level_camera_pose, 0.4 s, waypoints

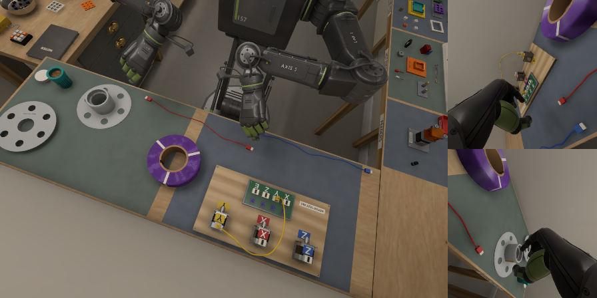R -263 581 475, -58 81 13, -30 -6 -95, 20, tips 15 23 124, 15 72 125, 7 43 74, -10 41 66, -21 39 59. L 150 581 276, 54 80 -25, 36 5 93, 19, tips 15 -23 124, 15 -71 125, 7 -43 74, -10 -40 66, -21 -39 60. Base. Camera 717, 6 94 34, 100 -7 0
R434645369442581513470494405020t500500500i500500500m500500500r500500500l500500500 L538645319554580475536505593019t500500500i500500500m500500500r500500500l500500500 B500500500

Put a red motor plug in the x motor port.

R439676366435572525459495409020t500499500r500500499l501500500 L534676318560572464547505588019
